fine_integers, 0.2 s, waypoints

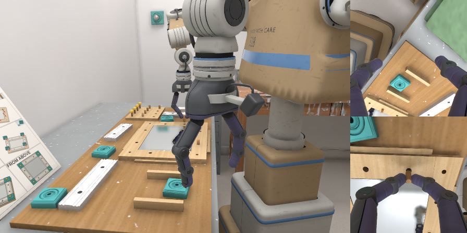R 285 -256 70, 0 0 -100, -96 30 0, 5, tips 0 -11 145, 0 10 146. L 356 349 170, 0 0 -100, 91 41 0, 80, tips 0 48 146, 0 -48 146. Base. Camera 465 691 374, -14 -94 -30, -99 16 -3
28525,-25624,7007,18632,-25280,-18,471,0,-1100,14544,0,1031,14580,35618,34852,17026,17108,26321,-58,7984,0,4845,14614,0,-4799,14628,0,0,0

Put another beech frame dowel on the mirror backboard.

28479,-25610,5927,18645,-25289,-14,0,0,-81,14100,0,-363,13877,35624,34868,17024,17110,26325,-51,8015,0,4868,14613,0,-4807,14621,-1,-2,0
